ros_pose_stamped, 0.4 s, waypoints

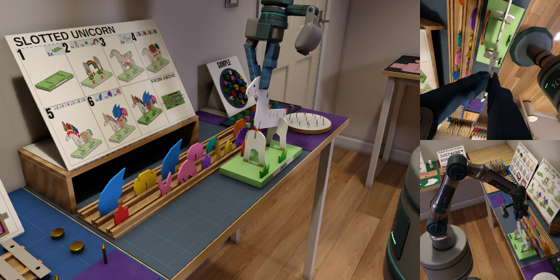R 504 -139 239, 4 25 -97, -98 18 1, 4. Base. Camera 245 666 471, 40 -82 -41, -90 -45 0
pose: {position: {x: 0.5042, y: -0.1387, z: 0.2391}, orientation: {x: -0.637, y: 0.761, z: 0.084, w: 0.096}}
gripper: {position: 0.0035}
base: {forward: 0.0000, left: 0.0000, turn_left: 0.000}

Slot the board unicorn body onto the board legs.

pose: {position: {x: 0.5061, y: -0.1300, z: 0.2391}, orientation: {x: -0.637, y: 0.761, z: 0.082, w: 0.093}}
gripper: {position: 0.0000}
base: {forward: 0.0001, left: -0.0001, turn_left: -0.001}
